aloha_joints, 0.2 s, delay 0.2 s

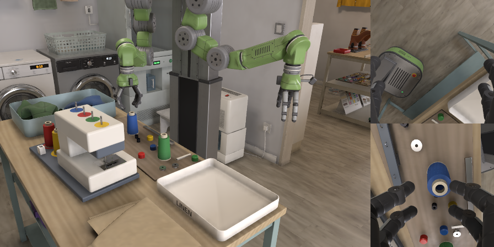R joints -34 -39 45 107 120 147 -6, 283 -61 925, 1 0 -100, -94 34 -1, 43, tips 19 -29 146, 18 30 147, -18 30 146, -18 -29 146. L joints 95 -22 78 58 119 149 -123, 45 587 998, 0 0 -100, 84 55 0, 126, tips 18 74 147, 18 -74 147, -18 -74 147, -18 74 147. Torso joints 798. Base. Camera 1152 1040 1422, -70 -60 -39, -66 75 1
[1.658, -0.388, 1.357, 1.004, 2.078, 2.598, -2.141, 1.00, 0.018, 0.074, 0.147, 0.018, -0.074, 0.147, -0.018, -0.074, 0.147, -0.018, 0.074, 0.147, -0.593, -0.688, 0.792, 1.866, 2.098, 2.567, -0.098, 0.34, 0.019, -0.029, 0.146, 0.018, 0.030, 0.147, -0.018, 0.030, 0.146, -0.018, -0.029, 0.146, 0.798, 0.000, 0.000, 0.000]

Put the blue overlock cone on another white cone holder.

[1.659, -0.388, 1.357, 1.004, 2.079, 2.598, -2.141, 1.00, 0.018, 0.074, 0.147, 0.018, -0.074, 0.147, -0.018, -0.074, 0.147, -0.018, 0.074, 0.147, -0.629, -0.682, 0.742, 1.889, 2.129, 2.538, -0.035, 0.34, 0.019, -0.029, 0.146, 0.018, 0.030, 0.147, -0.018, 0.030, 0.146, -0.018, -0.029, 0.146, 0.798, 0.000, 0.000, 0.000]
